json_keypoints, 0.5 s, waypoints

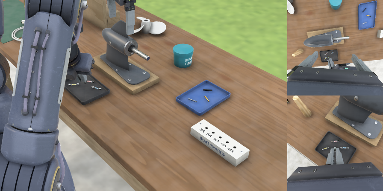R 319 226 54, 32 38 -87, 76 -65 0, 5. L 448 200 222, 0 0 -100, 0 -100 0, 110. Camera 37 -758 744, 36 71 -60, 89 -46 -2
{"right": {"points": [280.5, 180.5, 157.6, 309.7, 234.3, 53.6, 328.8, 218.2, 53.6]}, "left": {"points": [447.8, 200.0, 341.5, 447.5, 134.9, 221.6, 447.5, 264.9, 221.5]}}

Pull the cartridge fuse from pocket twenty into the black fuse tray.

{"right": {"points": [279.0, 179.0, 145.9, 300.5, 239.2, 41.9, 334.9, 210.2, 42.0]}, "left": {"points": [447.6, 199.9, 341.5, 447.5, 134.9, 221.5, 447.5, 264.9, 221.5]}}
